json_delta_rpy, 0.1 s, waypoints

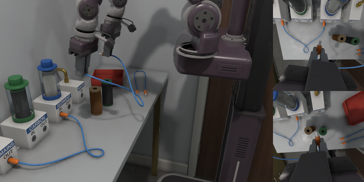R 435 53 1055, 20 10 -97, 4 -99 -10, 14. L 435 278 1057, 20 -4 -98, -17 -99 0, 14. Base. Camera 13 1001 1382, 26 -86 -44, -95 -30 0

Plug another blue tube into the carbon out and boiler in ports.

{"right": {"position": {"x": 35.7, "y": 25.9, "z": -43.4}, "rotation": {"roll": -0.1, "pitch": 0.0, "yaw": -1.7}, "grip": 0.00}, "left": {"position": {"x": 30.5, "y": 60.7, "z": -43.1}, "rotation": {"roll": 0.3, "pitch": -0.4, "yaw": -9.3}, "grip": 0.00}, "base": {"forward": -0.6, "left": 0.0, "turn_left": 0.0}}
